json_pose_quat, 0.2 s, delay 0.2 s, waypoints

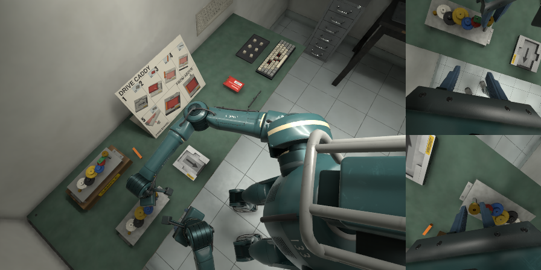R 527 -127 90, 0 -1 -100, -6 100 -1, 29. L 408 -20 140, 32 -23 -92, -57 -82 1, 59. Base. Camera 319 9 961, -1 -41 -91, -100 6 -2
{"right": {"position": [0.527, -0.127, 0.090], "rotation": [0.002, 0.029, -1.000, 0.006], "gripper": 0.029}, "left": {"position": [0.408, -0.020, 0.140], "rotation": [0.063, 0.935, -0.292, 0.192], "gripper": 0.059}, "base": [0.000, 0.000, 0.000]}

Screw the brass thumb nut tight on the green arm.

{"right": {"rotation": [0.005, 0.018, -1.000, 0.007], "gripper": 0.000}, "left": {"position": [0.409, -0.020, 0.139], "rotation": [0.064, 0.933, -0.296, 0.196]}}
